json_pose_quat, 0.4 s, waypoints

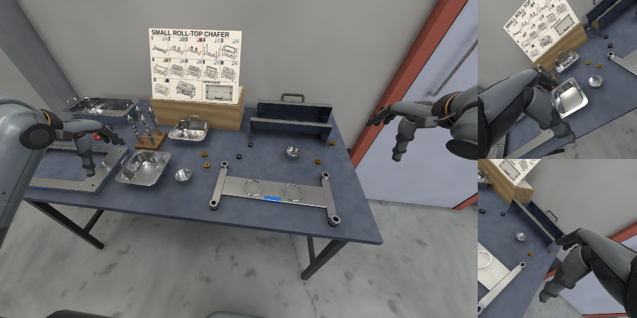R 548 -320 298, 15 -3 -99, 98 15 14, 96, tips 17 -13 122, 29 106 123, 6 107 125, -18 107 121. L 447 409 251, 0 0 -100, -100 0 0, 96, tips 17 13 122, 29 -106 123, 6 -107 125, -18 -107 121. Base. Camera 130 9 604, 70 8 -71, 12 -99 0
{"right": {"position": [0.548, -0.320, 0.298], "rotation": [0.068, 0.650, 0.756, 0.036], "gripper": 0.096, "thumb": [0.017, -0.013, 0.122], "index": [0.029, 0.106, 0.123], "middle": [0.006, 0.107, 0.125], "ring": [-0.018, 0.107, 0.121]}, "left": {"position": [0.447, 0.409, 0.251], "rotation": [0.000, 0.707, -0.707, 0.000], "gripper": 0.096, "thumb": [0.017, 0.013, 0.122], "index": [0.029, -0.106, 0.123], "middle": [0.006, -0.107, 0.125], "ring": [-0.018, -0.107, 0.121]}, "base": [0.000, 0.000, 0.000]}

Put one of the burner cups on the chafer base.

{"right": {"position": [0.522, -0.328, 0.279], "rotation": [0.003, 0.705, 0.709, 0.007], "index": [0.029, 0.106, 0.124]}, "left": {"position": [0.447, 0.410, 0.251]}}
